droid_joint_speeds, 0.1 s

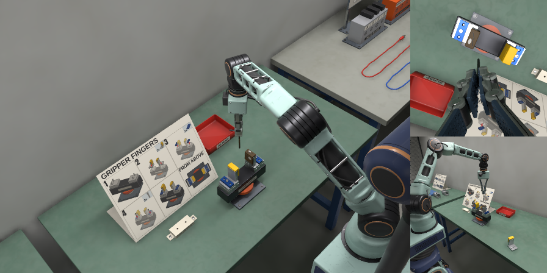R joints -33 38 -53 83 30 75 118, 567 -11 310, 0 0 -100, -63 78 0, 4. Torso joints 428. Base. Camera -176 749 1426, 53 -43 -73, -68 -73 -6

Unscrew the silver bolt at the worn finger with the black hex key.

[0.24, -0.06, -0.12, 0.36, 0.15, -0.20, 0.14, 1.00, 0.000, 0.000, 0.000, 0.00]
